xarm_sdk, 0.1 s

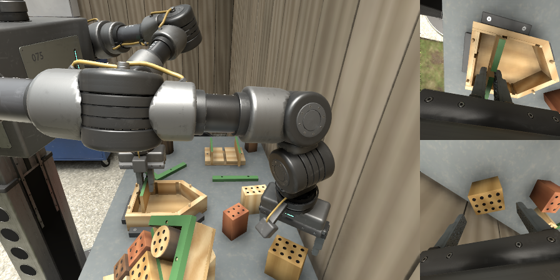R 714 -225 968, 11 20 -97, -90 45 -1, 95. L 359 -81 941, 0 -1 -100, 99 15 0, 14. Base. Camera 590 -610 1392, -10 87 -48, 99 12 1
right.set_servo_cartesian([714.2, -225.2, 967.6, -179.5, 13.0, -116.3])
right.set_gripper_position(734)
left.set_servo_cartesian([359.1, -80.9, 940.6, 179.9, 0.6, 98.8])
left.set_gripper_position(110)
base.move(0.0, 0.0, 0.0)

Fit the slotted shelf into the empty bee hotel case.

right.set_servo_cartesian([714.2, -225.4, 967.3, -179.5, 13.0, -116.4])
left.set_servo_cartesian([359.1, -80.8, 941.5, 179.9, 0.6, 98.8])
left.set_gripper_position(2)
base.move(0.2, 0.0, 0.0)
